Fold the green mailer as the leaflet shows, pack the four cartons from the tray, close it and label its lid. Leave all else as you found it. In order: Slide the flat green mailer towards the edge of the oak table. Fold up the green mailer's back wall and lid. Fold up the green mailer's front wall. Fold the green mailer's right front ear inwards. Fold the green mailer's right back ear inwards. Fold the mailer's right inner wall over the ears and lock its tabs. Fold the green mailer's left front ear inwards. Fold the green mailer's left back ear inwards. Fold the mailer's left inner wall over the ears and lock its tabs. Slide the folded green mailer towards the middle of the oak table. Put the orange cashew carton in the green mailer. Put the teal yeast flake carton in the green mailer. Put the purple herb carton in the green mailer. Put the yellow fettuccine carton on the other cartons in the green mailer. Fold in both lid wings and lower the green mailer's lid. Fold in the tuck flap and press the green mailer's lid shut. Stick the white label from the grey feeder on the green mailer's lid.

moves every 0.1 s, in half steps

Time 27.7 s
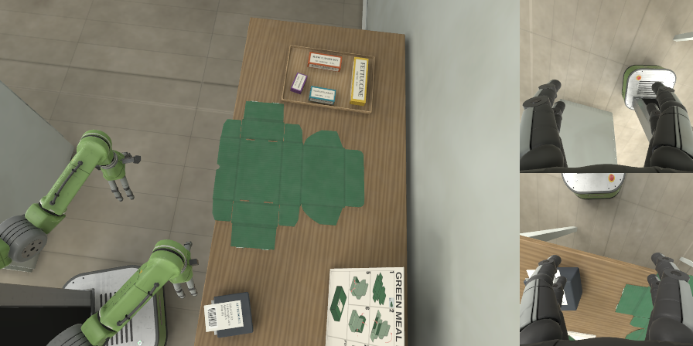C570 R448786275500600500484500599126t518426647i518574647m482574647r482426647e393739223 L389796353500600500516500401126t518574647i518426647m482426647r482574647e344745291

R499498497 L499498497t500499500i500501500m500501500r500499500
R503498499t500506500i500494500m500494500r500506500 L501482498t500494500i500506500m500506500r500494500
R511498500t500512500i500489500m500489500r500511500 L504458500t500488500i500512500m500512500r500488500
R511498500t500511500i500489500m500489500r500511500 L506440500t500489500i500512500m500512500r500488500e508480512
Rt500509499i500490499m500490499r500510499 L509434499t500491500i500511500m500511500r500489500e512482513
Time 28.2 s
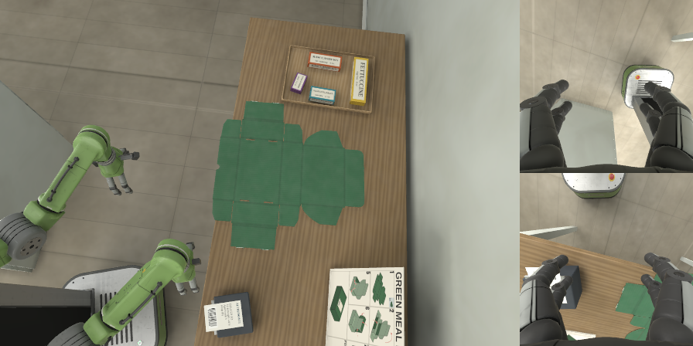C570 R450786275500600500484500599109t518438647i518562647m482562647r482438647e394738224 L390788353500600500516500401107t518562647i518439647m482439647r482561647e345742292

R501498498t500506500i500489500m500489500r500511500 L507450498t500494500i500511500m500511500r500489500
Rt500505500i500489500m500489500r500511500 L503474499t500495500i500511500m500511500r500489500
Rt500505500i500488500m500488500r500512500 Lt500495500i500511500m500511500r500489500
Rt500507500i500489500m500489500r500511500 Lt500493500i500511500m500511500r500489500
Rt500508500i500489500m500489500r500511500 Lt500492500i500511500m500511500r500489500
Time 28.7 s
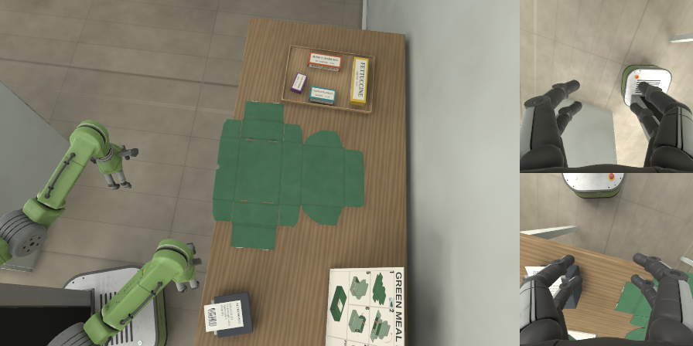C570 R450786276500600500484500599082t518448647i518545647m482545647r482455647e394738224 L391783353500600500516500401081t518552647i518455647m482455647r482545647e346740294

Rt500508500i500488500m500488500r500512500 Lt500491500i500512500m500512500r500488500
Rt500508500i500488500m500488500r500512500 L497498497t500491500i500512500m500512500r500488500
R496498494t500509500i500488500m500488500r500512500 Lt500491500i500512500m500512500r500488500
Rt500509500i500488500m500488500r500512500 L498496495t500492500i500512500m500512500r500488500
R497498497t500511500i500488500m500488500r500512500 Lt500489500i500513500m500513500r500487500
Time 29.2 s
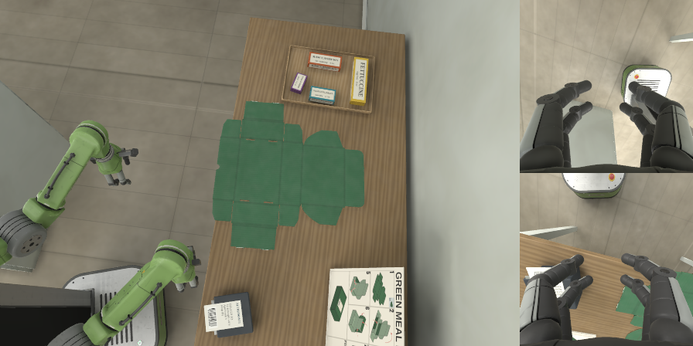C570 R450786275500600500484500599051t518461647i518528647m482528647r482472647e394738224 L391783353500600500516500401050t518538647i518472647m482472647r482528647e346740294

Rt500512500i500487500m500487500r500513500 L497498497t500488500i500513500m500513500r500487500
Rt500512500i500488500m500488500r500512500 Lt500488500i500512500m500512500r500488500
Rt500512500i500494500m500494500r500506500 Lt500487500i500506500m500506500r500494500
Rt500513500i500495500m500495500r500505500 Lt500487499i500504499m500504499r500496499
Rt500505500i500496499m500496499r500504499 Lt500494498i500509497m500509497r500491497
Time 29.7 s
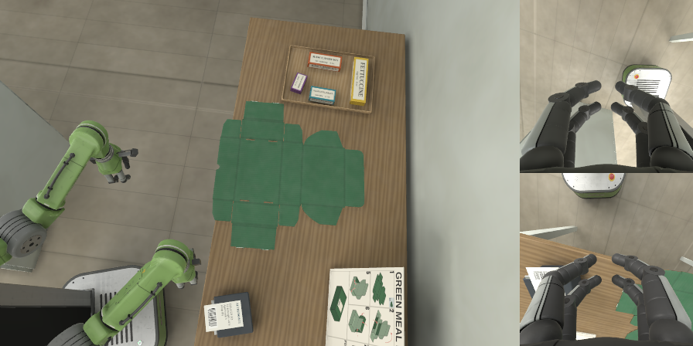C570 R450786275500600500484500599019t518481647i518515647m482515647r482485647e394738224 L391783353500600500516500401017t518518647i518485647m482485647r482515647e346740294

Rt500510496i500482493m500482493r500518493 L499498497t500499500i500501500m500501500r500499500
Rt500503500i500499500m500499500r500501500 Lt500497500
Rt500506499i500494498m500494498r500506498 Lt500491497i500510495m500510495r500490495e503510503
Rt500512496i500488494m500486493r500514493 Lt500499500i500499500m500499500r500501500
Rt500500501i500506502m500505502r500495502 Lt500499500i500503499m500503499r500497499
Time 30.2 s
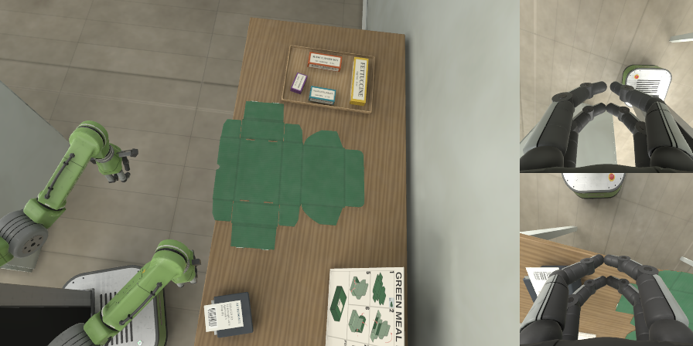C570 R450786275500600500484500599000t518491644i518503643m482506644r482494644e394739224 L391783353500600500516500401006t518514645i518491644m482491645r482509645e346742294

Lt500503502i500493503m500494503r500506503
Lt500499500i500501500m500501500r500499500
Rm500504501r500496501 Lt500500501i500496501m500496501r500504501
hold
Li500497501
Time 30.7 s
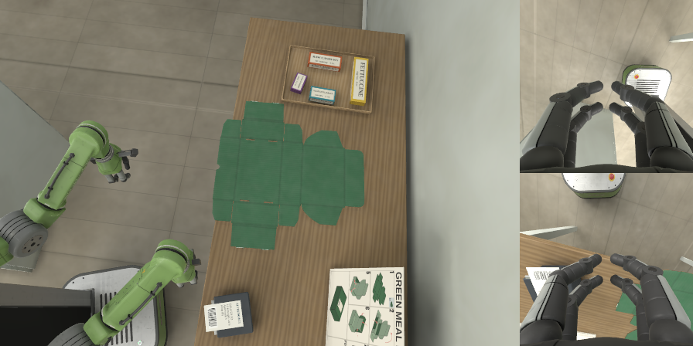C570 R450786275500600500484500599012t518486647i518514647m482514647r482486647e394738224 L391783353500600500516500401011t518514647i518487646m482488646r482512646e346741294

hold
B500502499
B501506498
B501512495
B502517493
B503523491
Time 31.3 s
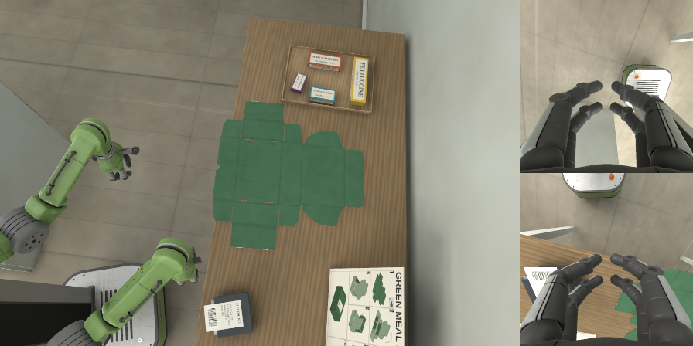C570 R450786277500600500485500599012t518486647i518514647m482514647r482486647e394738227 L392783356500600500515500401012t518514647i518486647m482486646r482514646e347741298

B504528489
B504533487
B505537485
B506541483
B506545481
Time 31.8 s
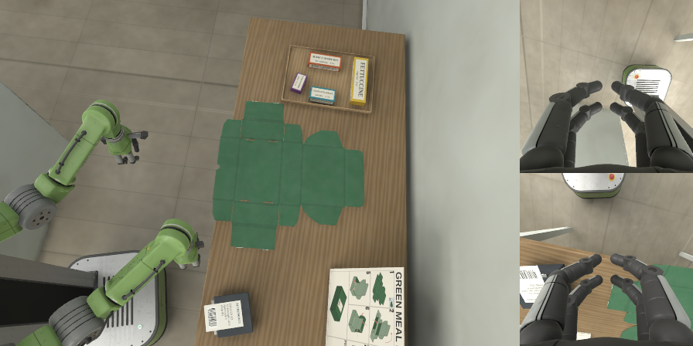C570 R452786289500600500490500599012t518486647i518514647m482514647r482486647e393738242 L398783370500600500510500401012t518514647i518486647m482486646r482514646e349741314

Le502516501 B506549480
B507553479
B508556478
B508559476
B509562475
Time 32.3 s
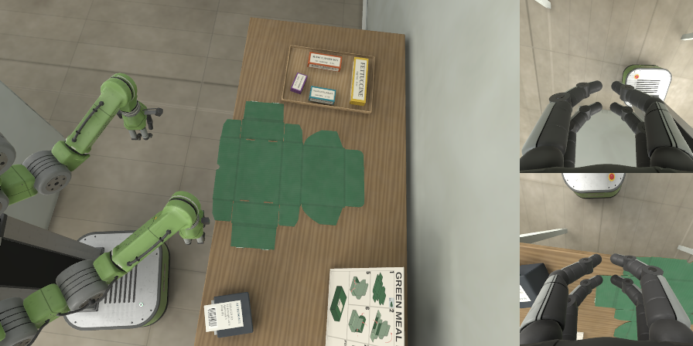C570 R455786307500600500498500600012t518486647i518514647m482514647r482486647e393738264 L408783392500600500502500400012t518514647i518486647m482486646r482514646e355742340

B509564474
Le502514501 B509565474
B509565473
B509566473
B509567473
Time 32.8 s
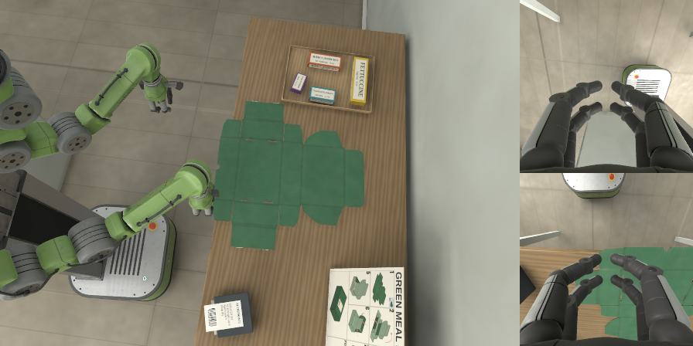C570 R461786329500600500507500600012t518486647i518514647m482514647r482486647e396738291 L422783418500600500493500400012t518514647i518486647m482486646r482514646e365743371

B509567473
B510566473
B510564474
B509563475
B508561475
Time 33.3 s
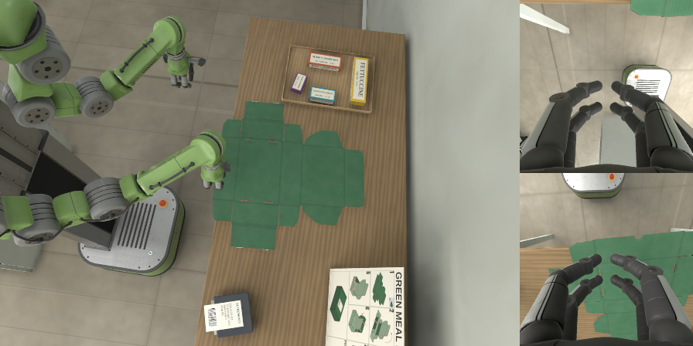C570 R469786348500600500515500599012t518486647i518514647m482514647r482486647e401738319 L437783440500600500485500401012t518514647i518486647m482486646r482514646e378743401

B508558476
B508555477
B507552479
B506549481
B506545482
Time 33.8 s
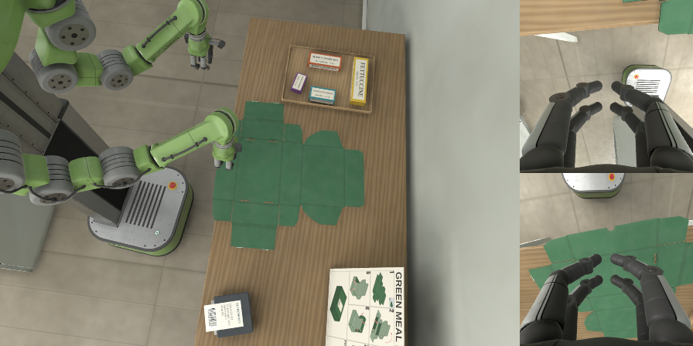C570 R478786366500600500524500597012t518486647i518514647m482514647r482486647e407738341 L455783461500600500476500403012t518514647i518486647m482486646r482514646e391743424

B506540484
B505536485
B504532487
B503527489
B502521492
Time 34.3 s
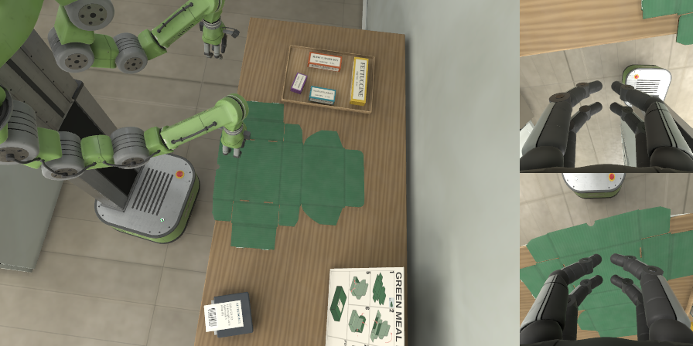C570 R484786377500600500529500596012t518486647i518514647m482514647r482486647e412738355 L466783472500600500471500404012t518514647i518486647m482486646r482514646e400743439

B502515494
B501510496
hold
hold
hold
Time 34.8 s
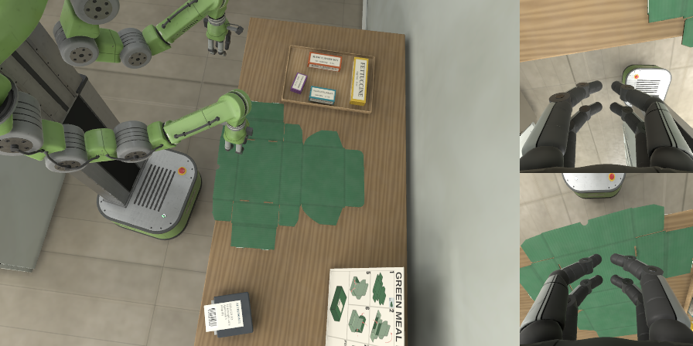C570 R486786379500600500530500595012t518486647i518514647m482514647r482486647e413738358 L469783475500600500470500405012t518514647i518486647m482486646r482514646e402743443

hold
hold
hold
hold
R500500494498498499500
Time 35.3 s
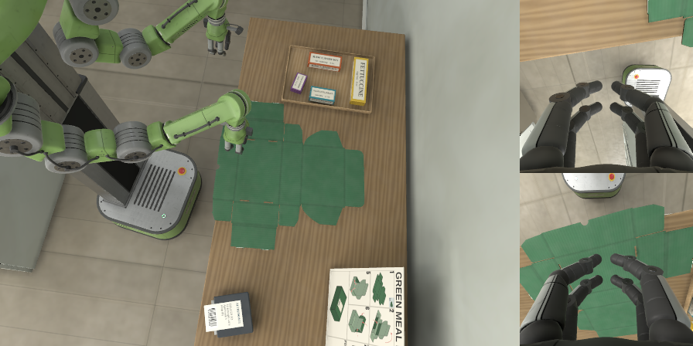C570 R486786379500600500530500595012t518486647i518514647m482514647r482486647e413738358 L469783475500600500470500405012t518514647i518486647m482486646r482514646e402743443

R504502484495492496500
R513506473491484494500
R518508464487476490500
R527508453481470488500
R534510442475462488500
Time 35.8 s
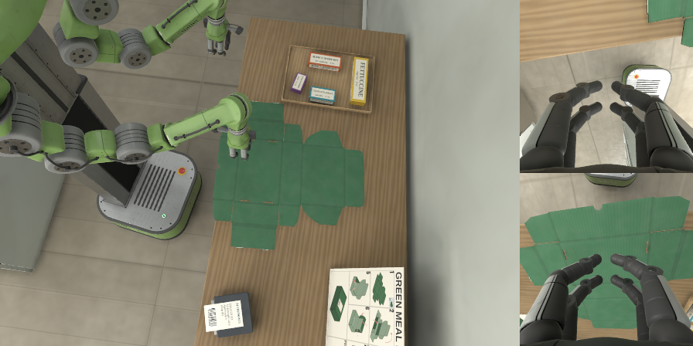C570 R490788372506599491515508599012t518486647i518514647m482514647r482486647e413739358 L469783475500600500470500405012t518514647i518486647m482486646r482514646e402743443

R542508433470456488500
R546506426463448490500
R552502417457440489500
R557496411449432493500
R560490408441428496500
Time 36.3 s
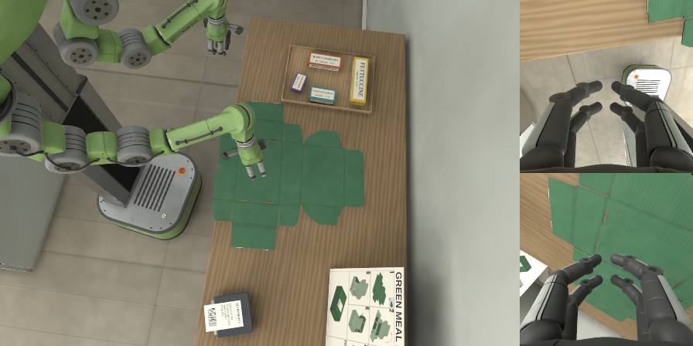C570 R504789352525591466471540587012t518486647i518514647m482514647r482486647e414740356 L469783475500600500470500405012t518514647i518486647m482486646r482514646e402743443

R564480409433424501500e501518492 Le502498501
R567472412426418507500
R572464416418416513500
R572458427409414518500
R571454440400414525500
